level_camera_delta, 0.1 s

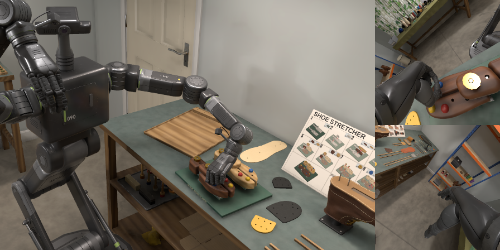R -320 444 930, 0 100 0, 74 0 -68, 96, tips 15 -12 123, 21 106 124, 4 106 125, -13 107 122, -28 104 102. L 158 943 1283, 1 100 -1, 75 0 66, 0, tips 17 -41 105, 20 -51 106, 7 -44 66, -10 -40 59, -21 -40 53. Base. Camera 1022, 3 47 88, 100 -6 0

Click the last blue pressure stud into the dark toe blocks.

R501500499500500500500 L499514502501500500500t506472476i507526476m500499498r500499498l500499499 B500500500
